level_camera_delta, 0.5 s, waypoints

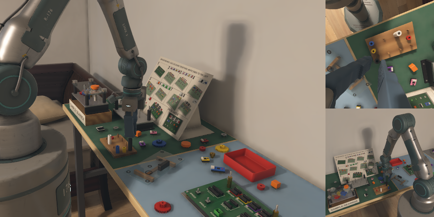R -92 483 1039, 0 100 0, 12 0 99, 21. Base. Camera 1363, 2 35 94, 100 -5 0

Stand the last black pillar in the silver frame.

R498537501
